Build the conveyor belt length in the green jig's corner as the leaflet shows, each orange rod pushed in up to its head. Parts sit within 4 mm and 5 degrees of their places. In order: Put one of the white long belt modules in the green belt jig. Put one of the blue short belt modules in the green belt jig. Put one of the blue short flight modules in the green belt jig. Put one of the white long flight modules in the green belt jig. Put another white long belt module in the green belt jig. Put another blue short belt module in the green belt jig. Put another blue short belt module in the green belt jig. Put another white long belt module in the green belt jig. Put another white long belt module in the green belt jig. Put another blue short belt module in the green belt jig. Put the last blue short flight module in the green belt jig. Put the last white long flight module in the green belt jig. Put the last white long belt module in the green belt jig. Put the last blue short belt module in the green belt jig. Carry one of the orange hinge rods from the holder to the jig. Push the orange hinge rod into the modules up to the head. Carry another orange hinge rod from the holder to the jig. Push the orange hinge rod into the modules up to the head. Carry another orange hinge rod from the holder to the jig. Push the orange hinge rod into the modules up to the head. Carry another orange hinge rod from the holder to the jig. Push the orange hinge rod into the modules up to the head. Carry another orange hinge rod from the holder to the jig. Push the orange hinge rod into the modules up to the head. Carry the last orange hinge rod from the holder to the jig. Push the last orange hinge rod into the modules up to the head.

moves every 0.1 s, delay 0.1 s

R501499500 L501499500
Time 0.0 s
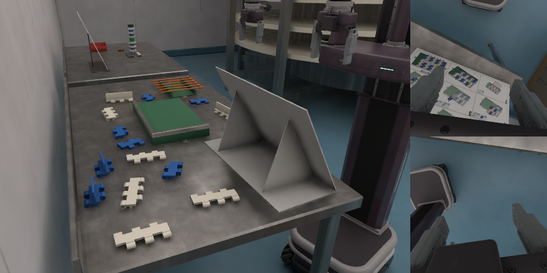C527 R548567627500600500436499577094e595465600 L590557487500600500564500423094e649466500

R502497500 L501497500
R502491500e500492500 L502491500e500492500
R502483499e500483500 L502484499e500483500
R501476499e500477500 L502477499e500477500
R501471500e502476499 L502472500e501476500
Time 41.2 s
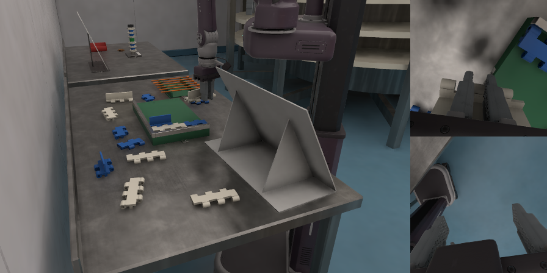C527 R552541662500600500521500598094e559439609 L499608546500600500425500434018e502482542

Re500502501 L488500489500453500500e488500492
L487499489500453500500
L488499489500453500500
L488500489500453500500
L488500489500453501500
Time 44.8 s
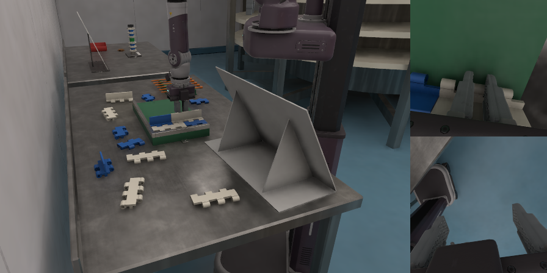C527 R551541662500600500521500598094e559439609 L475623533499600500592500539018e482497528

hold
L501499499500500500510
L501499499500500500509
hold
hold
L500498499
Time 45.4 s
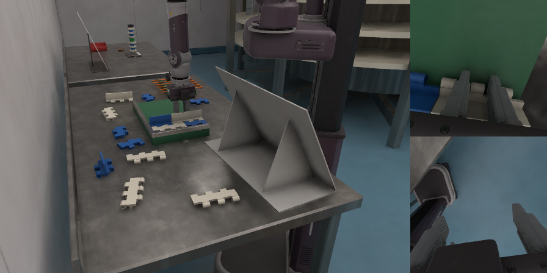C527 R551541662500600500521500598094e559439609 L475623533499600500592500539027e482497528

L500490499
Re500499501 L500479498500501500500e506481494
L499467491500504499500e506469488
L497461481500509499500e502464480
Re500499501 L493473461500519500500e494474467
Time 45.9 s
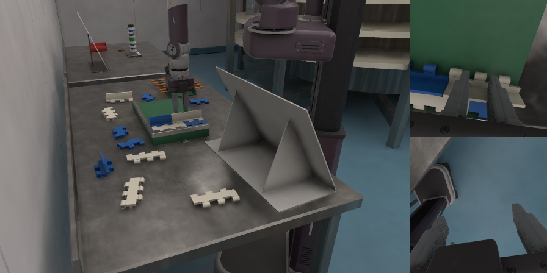C527 R551541662500600500521500598094e559439609 L474613531500600500594500535027e483490526

Re500498502 L489490443500528500500e489490452
Re500499501 L486502433500532499500e490502442
Re500499501 L485504432500534499500e494505439
Re500499501 L485504432500534499500e497506439
Re500499501 L484503433500534499500e500506439
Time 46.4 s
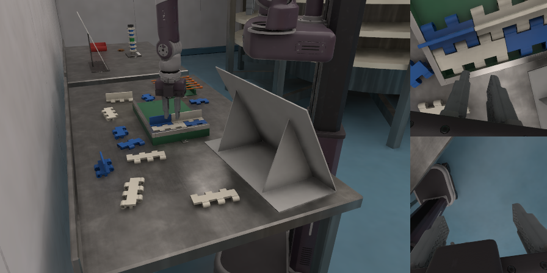C527 R551541662500600500521500598094e559439609 L469610501499600500599501484027e478484502

Re500499501 L484503433500534500500e501507440
Re500498500 L485503432501535500503e501507443
L486504430500535500500
L486505430499534501500
L486505431499534501500
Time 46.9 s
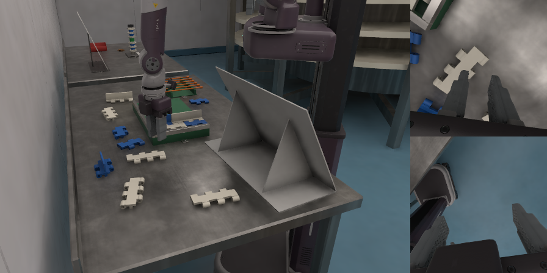C527 R552541662500600500521500598094e559439610 L461612466500600501572501430030e478488472

L486505432499534500500
L486505433499533500500
L488504436499531501500
L491503450499525501500
L494502467499517500500
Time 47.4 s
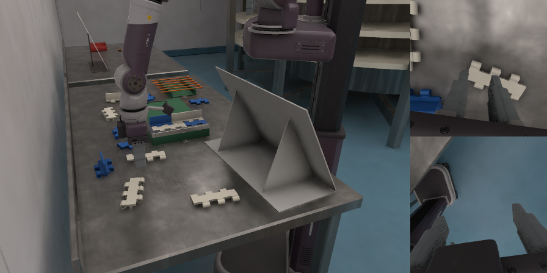C527 R551541662500600500521500598094e559439609 L454615433500600502522502403030e481495448

L497501483498508500500
hold
hold
hold
L501499500500500500500
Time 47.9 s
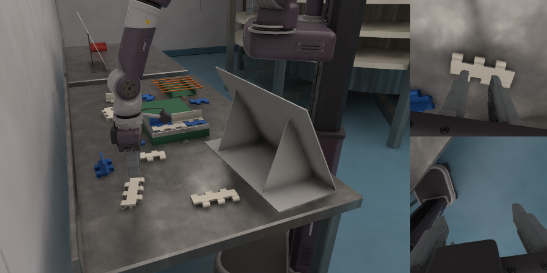C527 R551541662500600500521500598094e559439609 L453615427500600500512500401030e481498444

hold
L504505500
L509516501
L513525501
L512529501
L509527500
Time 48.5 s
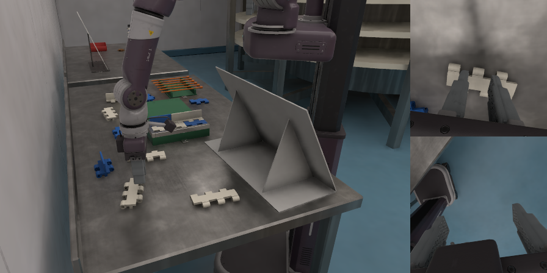C527 R551541662500600500521500598094e559439609 L456623427500600500512500401030e482502443

L504522500
L502514500
L501506501
hold
hold
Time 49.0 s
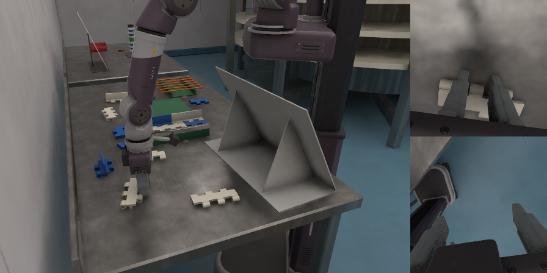C527 R551541662500600500521499598094e559439609 L457631428500600500512500401030e482511443

hold
L501499499500500500470
hold
hold
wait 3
L500490500
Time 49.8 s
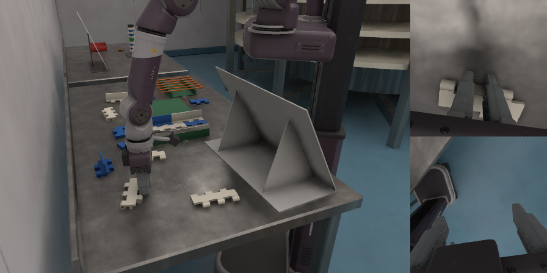C527 R551541662500600500521499598094e559439609 L457631427500600500512500401018e482511442

L500480500
L500467500
L501459501
L501455509500496500500
L501459520501490500500
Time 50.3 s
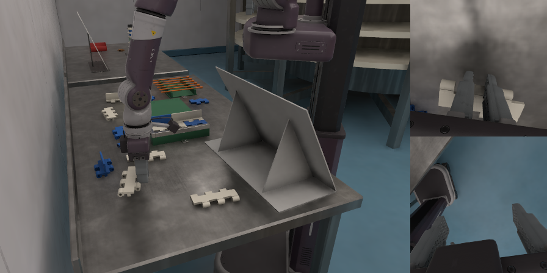C527 R551541662500600501521499598094e559439609 L457619428500600500512500401018e483499443

L501473539501480499500
L500488555501471499500
L500497563500467499500
L500499566501466500500
L501499566501467500500
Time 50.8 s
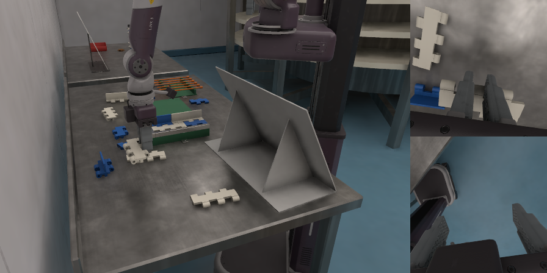C527 R551541662500600501521499598094e559439609 L457608449500600499548499412018e480486458

L501499565501466500500
L501500565501466500500
L500500565501466500500
L500500565501466500500
L500499566501466500500
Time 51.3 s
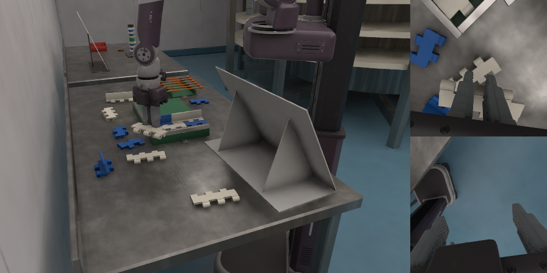C527 R551541662500600501521499598094e559439609 L456608483500600499589499455018e477485482

L501499566501466500500
L500499565501466501500
L501500563501467501500
L501500558501470500500
L501500544501477500500
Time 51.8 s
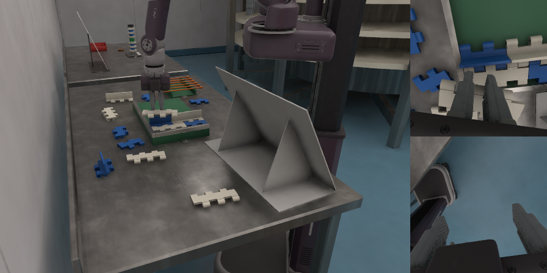C527 R551541662500600500521499598094e559439609 L456608513500600499600500508018e481486507

L500499529501485500500
L500499514501492500500
hold
hold
hold
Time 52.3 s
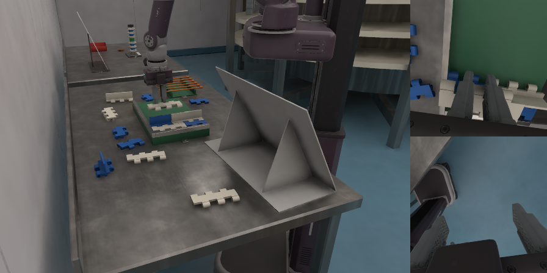C527 R551541662500600500521500598094e559438609 L455608530500600500593500538018e483489515

L499505505
L496512511
L493519518
L491522521501499501500
L493524517
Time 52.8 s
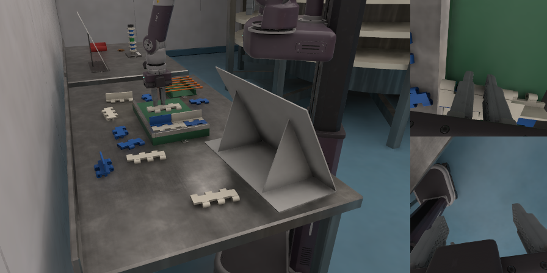C527 R552541662500600500521500598094e559439609 L454611533501600500593500538018e482494518

L494522511
L497517502
L500511495
L503506490
L504502488
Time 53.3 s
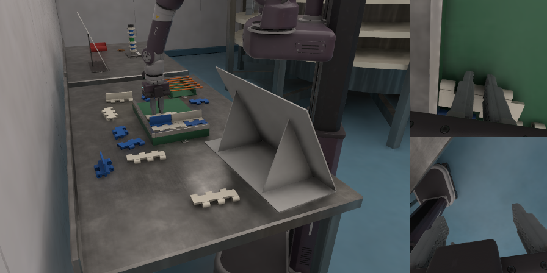C527 R551541662500600500521500598094e559438609 L451623539500600500592500538018e481506520

L504500489
L504499491
L503499495
hold
hold
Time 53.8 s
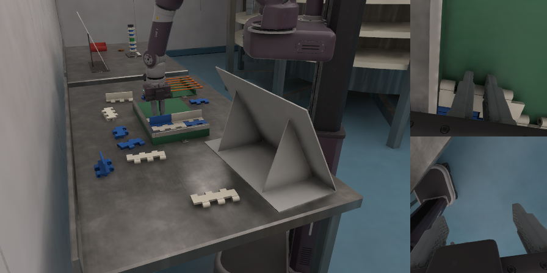C527 R551541662500600500521500598094e559438609 L452624535500600501592500538018e481505518

L501499499500500500510
L501499498500500500509
hold
hold
L500498499
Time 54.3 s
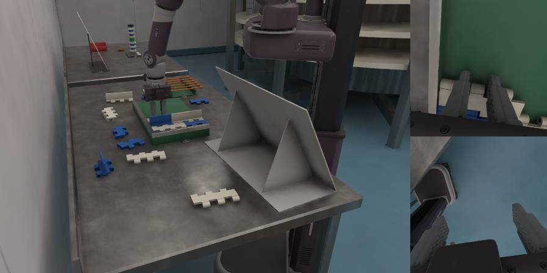C527 R551541662500600500521500598094e559438609 L453623535500600500592500538027e481505518

L500491499
L500482499
L500470497
L497463492500498500500
L489470476500494500500
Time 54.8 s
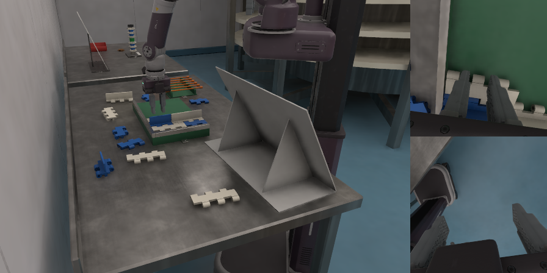C527 R551541662500600500521500598094e559438609 L452615534499600501592500539027e481498518

L481485458500490499500
L476500447500487499500
L474509444500486499503
L475512445499486500500
L477511449499487501500
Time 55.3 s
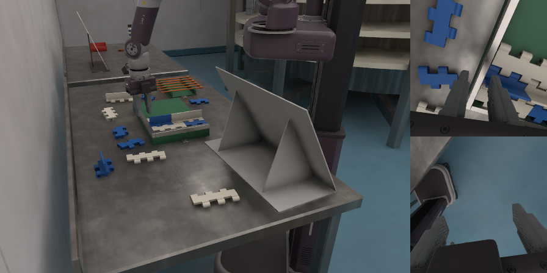C527 R551541662500600500521500598094e559438609 L442611512501600501583499556030e475493503

L483509460499490501500
L489506473499493500500
L494503486
L498500494
L501500498500500501500
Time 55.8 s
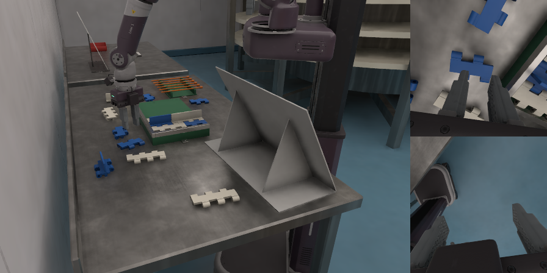C527 R551541662500600500521500598094e559439609 L435615497501600500575499566030e471499492

L501499499
hold
L500500500
L498506502
L496512505
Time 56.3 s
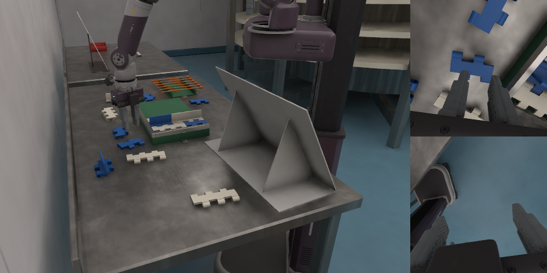C527 R551541662500600500521500598094e559439609 L435615497500600500575500566030e471499491

L493519508
L491524509
L493524507
L497521503
L500517500
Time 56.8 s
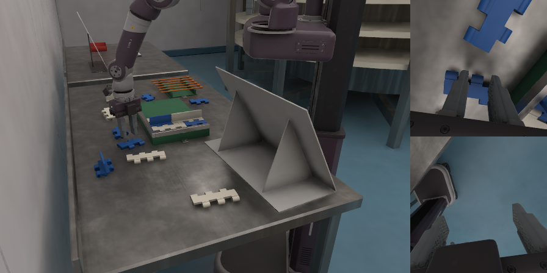C527 R551541662500600500521500598094e559439609 L431626501501600500575500566030e470511494

L501513499
L501507499
hold
hold
L501499499500499500470
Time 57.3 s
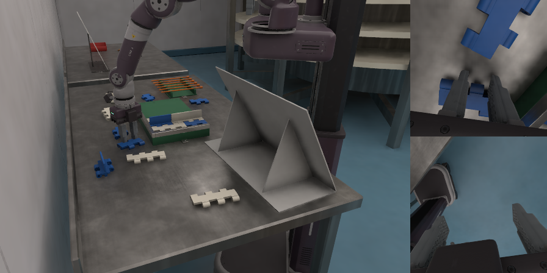C527 R551541662500600500521500598094e559439609 L431631501500600500575500566030e470517494

hold
hold
hold
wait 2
L500490500
L500479499
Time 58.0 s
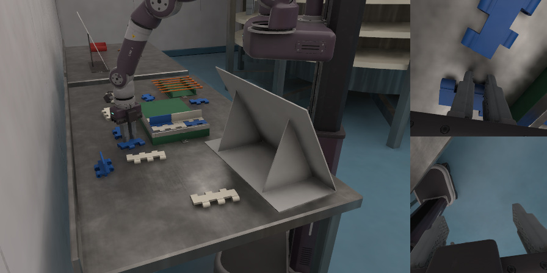C527 R551541662500600500521500598094e559439609 L431631501500600500574500567018e470517494

L500466499
L502458500
L510455506500502499500
L520459513500504499500
L535474524500507499500
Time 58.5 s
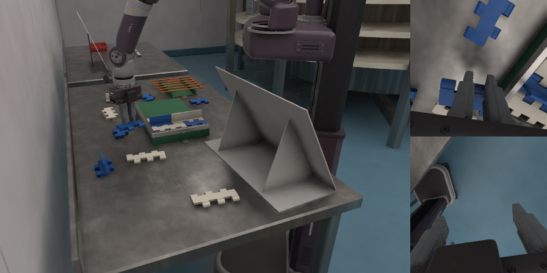C527 R551541662500600500521500598094e559439609 L433612503499600500575500566018e471500495

L547489534500509499500
L554498539500510499500
L555499540500510499500
L555500539500510499500
L555500539501510499500
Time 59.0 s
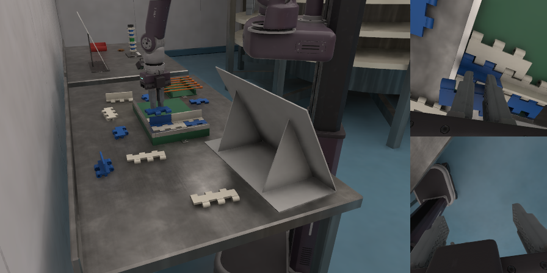C527 R551541662500600500521500598094e559439609 L457607521499600500585501553018e481487508

L554500538501510499500
L551500536501510499500
L541500528500508499500
L528500519500505500500
L514499509
